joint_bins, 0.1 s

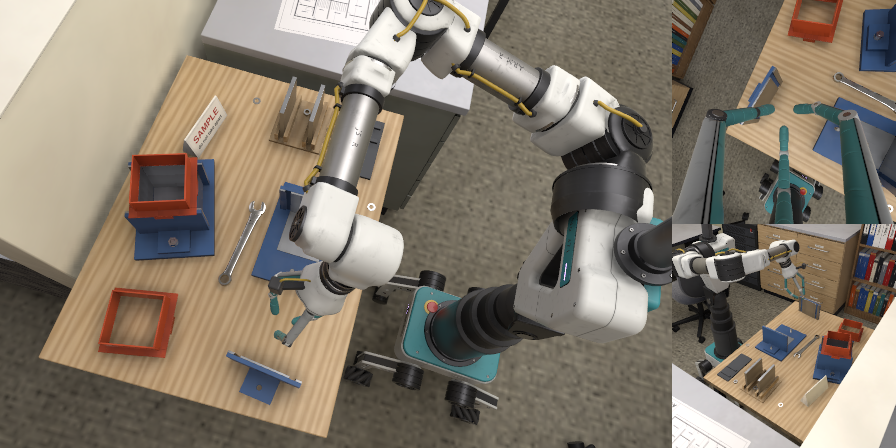R joints 112 8 -95 102 -95 68 10, 471 208 172, 30 29 -91, -1 -95 -31, 33, tips 0 -23 200, 20 12 199, -20 12 199. Torso joints 260. Base. Camera 421 319 987, 2 -37 -93, -95 -31 10

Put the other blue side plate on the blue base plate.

127 122 129 123 127 127 130 49 128 128 128 128 128 128 128 128 128 128 128 128 128
